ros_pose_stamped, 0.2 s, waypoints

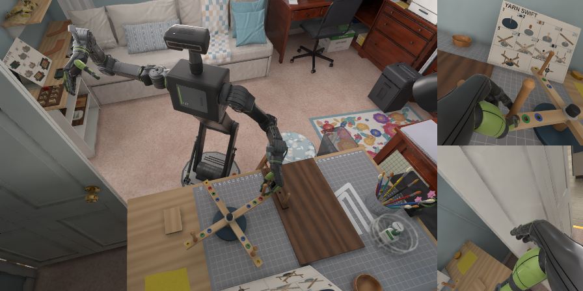R 370 -336 1386, 41 77 -49, 84 -52 -13, 96, tips 15 -12 123, 21 106 124, 4 106 125, -13 107 122, -28 104 102. L 357 476 994, 69 -42 -60, -53 -85 -2, 1, tips 15 -36 124, 16 -59 125, 6 -45 63, -10 -43 56, -22 -42 51. Base. Camera 854 493 1970, -54 -26 -80, -39 92 -3
right_pose: {position: {x: 0.3699, y: -0.3364, z: 1.3865}, orientation: {x: -0.769, y: -0.392, z: -0.412, w: 0.292}}
right_gripper: {position: 0.0960}
right_thumb: {thumb_x: 0.0149, thumb_y: -0.0120, thumb_z: 0.1231}
right_index: {index_x: 0.0211, index_y: 0.1056, index_z: 0.1242}
right_middle: {middle_x: 0.0039, middle_y: 0.1063, middle_z: 0.1253}
right_ring: {ring_x: -0.0125, ring_y: 0.1067, ring_z: 0.1216}
right_little: {little_x: -0.0281, little_y: 0.1044, little_z: 0.1022}
left_pose: {position: {x: 0.3569, y: 0.4761, z: 0.9944}, orientation: {x: 0.857, y: -0.251, z: 0.434, w: 0.116}}
left_gripper: {position: 0.0014}
left_thumb: {thumb_x: 0.0152, thumb_y: -0.0357, thumb_z: 0.1240}
left_index: {index_x: 0.0156, index_y: -0.0594, index_z: 0.1254}
left_middle: {middle_x: 0.0062, middle_y: -0.0449, middle_z: 0.0627}
left_ring: {ring_x: -0.0098, ring_y: -0.0432, ring_z: 0.0558}
left_little: {little_x: -0.0220, little_y: -0.0417, little_z: 0.0511}
base: {forward: 0.0000, left: 0.0000, turn_left: 0.000}

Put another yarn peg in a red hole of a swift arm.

right_pose: {position: {x: 0.3701, y: -0.3364, z: 1.3864}, orientation: {x: -0.769, y: -0.392, z: -0.412, w: 0.292}}
left_pose: {position: {x: 0.3652, y: 0.4735, z: 0.9955}, orientation: {x: 0.847, y: -0.255, z: 0.453, w: 0.108}}
left_gripper: {position: 0.0006}
left_thumb: {thumb_x: 0.0170, thumb_y: -0.0488, thumb_z: 0.1198}
left_index: {index_x: 0.0177, index_y: -0.0462, index_z: 0.1209}
left_middle: {middle_x: 0.0061, middle_y: -0.0448, middle_z: 0.0625}
left_ring: {ring_x: -0.0099, ring_y: -0.0426, ring_z: 0.0560}
left_little: {little_x: -0.0215, little_y: -0.0410, little_z: 0.0512}
base: {forward: 0.0000, left: 0.0001, turn_left: 0.000}
